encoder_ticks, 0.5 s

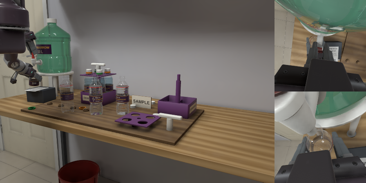R joints -41 84 16 41 70 -34 -32, 641 145 123, 85 4 -53, -7 -98 -18, 60. L joints -3 42 13 78 15 24 -26, 629 132 283, 36 -12 -92, -29 -96 1, 17. Torso joints 834. Base. Camera -576 -764 315, 96 20 -20, 20 -98 0
1582,3007,2226,2517,2843,1656,1686,60,2015,2532,2199,2941,2214,2322,1751,17,834,0,0,2048

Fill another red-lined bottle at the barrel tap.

1583,3010,2224,2515,2844,1657,1684,58,2024,2495,2240,2996,2265,2270,1691,14,834,0,0,2048
